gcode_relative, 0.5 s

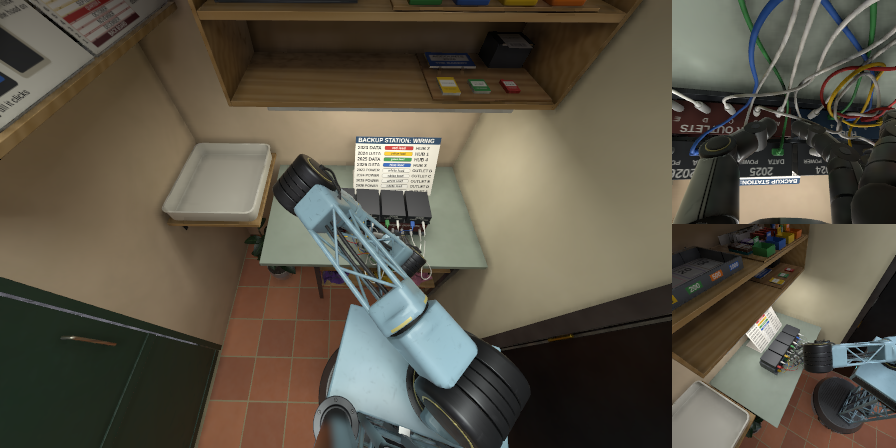R 599 159 77, 71 29 -65, -36 93 3, 19, tips 0 -22 176, 30 124 157, 0 20 178, -30 122 159. Base. Camera 8 224 1000, 53 16 -83, 28 -96 0

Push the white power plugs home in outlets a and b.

G91 G1 X5.4 Y0.2 Z-5.3 A0.0 B0.0 C0.0 S19.3
